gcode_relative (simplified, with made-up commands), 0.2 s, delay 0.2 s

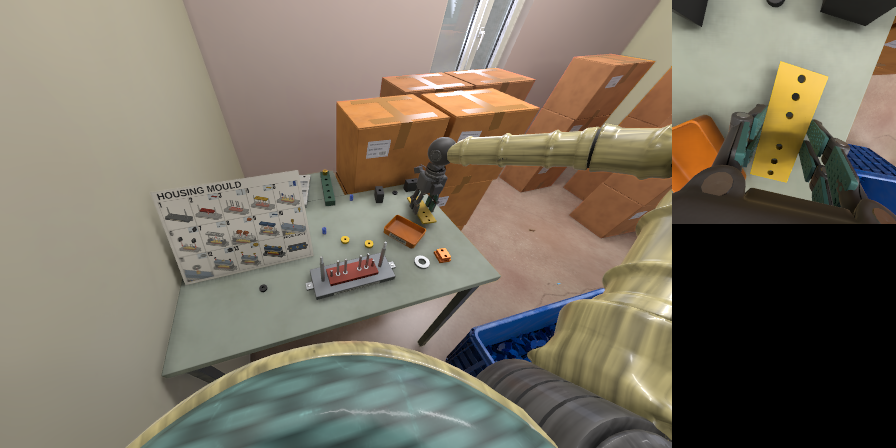R 695 -497 39, 0 0 -100, -5 -100 0, 53. Base. Head -13 46. Camera 129 -20 623, 68 -16 -72, -23 -97 0

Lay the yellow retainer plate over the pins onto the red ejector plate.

G91 G1 X-15.8 Y32.4 Z25.4 A0.0 B0.2 C-7.4 S44.1
